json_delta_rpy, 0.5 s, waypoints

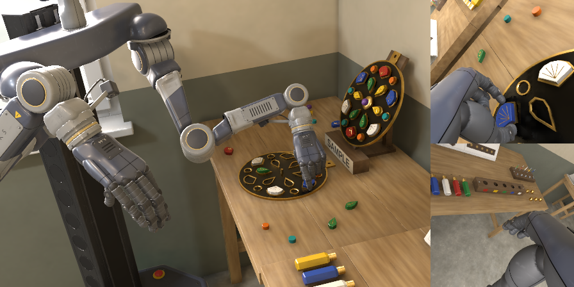R 478 -350 313, 0 0 -100, 100 0 0, 96, tips 15 -12 123, 21 106 124, 4 106 125, -13 107 122, -28 104 102. L 536 236 21, 7 5 -100, -58 81 0, 21, tips 15 -22 124, 15 -72 125, 7 -45 63, -10 -42 56, -22 -41 51. Base. Camera 969 -790 752, -51 72 -47, 84 52 -12

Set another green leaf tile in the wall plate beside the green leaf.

{"right": {"position": {"x": -0.1, "y": 0.0, "z": 0.1}, "rotation": {"roll": -0.1, "pitch": -0.1, "yaw": 0.0}}, "left": {"position": {"x": 18.6, "y": -5.6, "z": 24.3}, "rotation": {"roll": -0.2, "pitch": 0.4, "yaw": 3.0}, "grip": 0.16, "thumb": {"thumb_x": 0.4, "thumb_y": -6.3, "thumb_z": -1.0}, "index": {"index_x": 0.5, "index_y": 5.4, "index_z": -0.9}, "middle": {"middle_x": -0.6, "middle_y": 1.9, "middle_z": 9.9}, "ring": {"ring_x": 0.0, "ring_y": 1.9, "ring_z": 8.8}, "little": {"little_x": 1.1, "little_y": 1.8, "little_z": 7.2}}, "base": {"forward": 0.1, "left": -0.1, "turn_left": 0.0}}
